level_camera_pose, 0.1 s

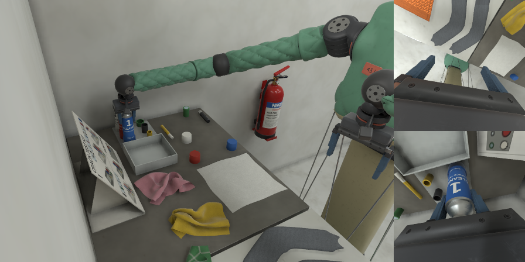R -309 690 1141, -12 97 23, -89 0 -46, 51. L 426 454 570, 0 100 0, -65 0 76, 110. Base. Camera 838, 2 55 84, 100 -3 0
R423673535488597523411500454051 L607613393500600500435500576110 B500500500

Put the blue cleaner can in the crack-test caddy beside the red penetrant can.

R423673535488597523411500454041
